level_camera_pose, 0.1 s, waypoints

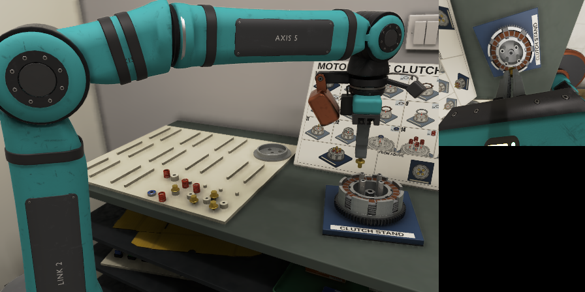R 267 308 703, -1 100 1, -29 0 -96, 6. Camera 1312, -2 37 93, 100 6 0
R567577426499600501471500404006

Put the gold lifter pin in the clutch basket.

R572584423500600500472500404000
